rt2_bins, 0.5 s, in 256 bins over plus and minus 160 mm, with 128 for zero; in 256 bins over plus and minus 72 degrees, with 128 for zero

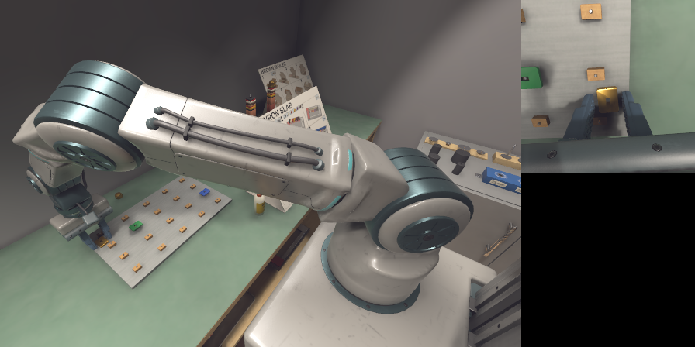R 653 249 25, 0 0 -100, -8 100 0, 31. Base. Camera 82 300 562, 46 -63 -62, -80 -60 1

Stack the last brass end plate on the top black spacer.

0 128 128 127 128 128 128 219 128 128 128
